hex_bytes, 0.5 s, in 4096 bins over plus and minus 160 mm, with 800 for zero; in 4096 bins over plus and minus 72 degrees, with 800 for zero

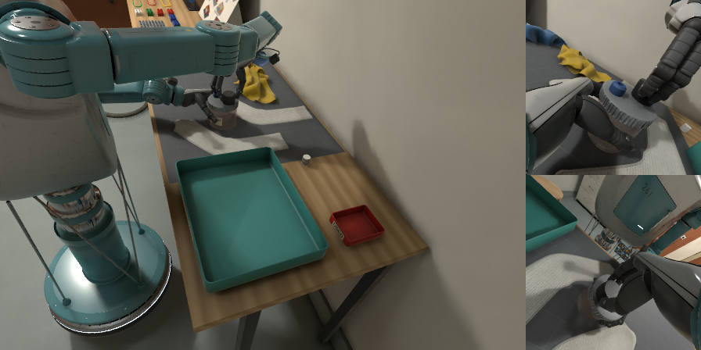R -51 481 829, 0 100 0, -95 0 -32, 33, tips 15 23 124, 22 70 125, 5 71 125. L -72 557 846, 82 37 -44, -47 0 -88, 85, tips 15 5 125, 22 -95 125, 4 -96 125. Base. Camera 600, 8 70 71, 99 -11 0

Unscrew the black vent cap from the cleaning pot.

7FF8027FB80D7FC9469A07DB6278A381494D85F7FB8A782D80080080080080080043B800800800800800800800800800800800800
